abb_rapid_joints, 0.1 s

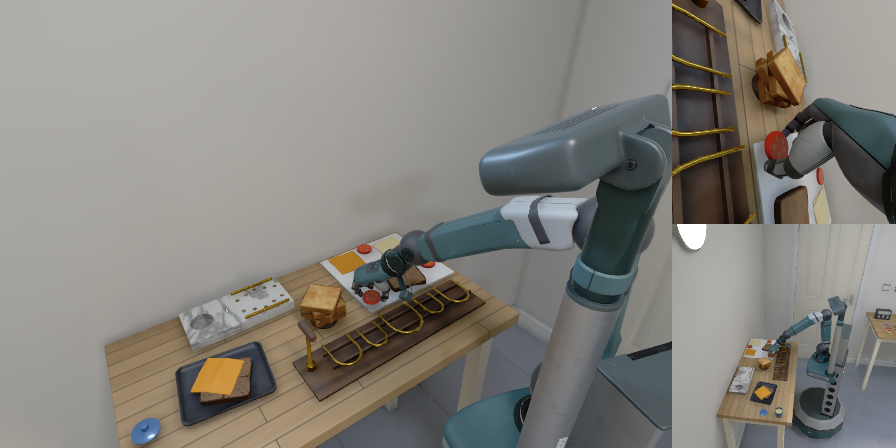R joints -32 -4 128 15 -30, 448 236 51, 27 -19 -95, 57 82 0, 27, tips 15 18 125, 15 77 126, 6 43 72. Torso joints 456. Camera -306 504 731, 84 -20 -50, -26 -96 -4
MoveAbsJ [-31.7,-3.8,127.9,15.0,-29.7], vmax, fine, tool0;
g_MoveTo 27.2;
Set_thumb [15.2,18.0,124.7];
Set_index [14.7,77.0,125.7];
Set_middle [6.2,43.4,71.6];
Set_torso [456.0];

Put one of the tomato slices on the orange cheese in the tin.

MoveAbsJ [-32.7,-6.2,123.2,22.0,-29.7], vmax, fine, tool0;
g_MoveTo 12.0;
Set_thumb [15.2,21.1,124.7];
Set_index [15.0,75.1,125.4];
Set_middle [6.2,43.3,72.4];
